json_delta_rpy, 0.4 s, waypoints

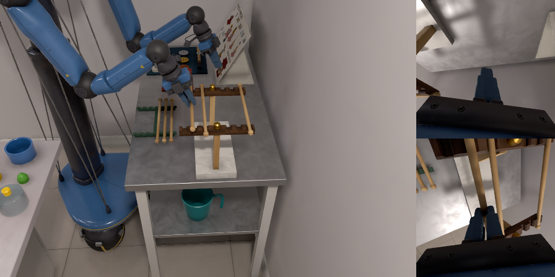R 591 -39 247, 38 23 -90, 77 46 44, 11. L 542 290 216, 45 5 -89, -10 100 0, 0. Base. Camera 1102 -927 989, -33 67 -67, 89 45 1

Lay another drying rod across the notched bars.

{"right": {"position": {"x": 7.1, "y": 3.6, "z": -20.0}, "rotation": {"roll": -0.1, "pitch": 0.0, "yaw": 0.0}, "grip": 0.00}, "left": {"position": {"x": -0.7, "y": 0.0, "z": -0.2}}, "base": {"forward": 0.1, "left": -0.2, "turn_left": 0.0}}
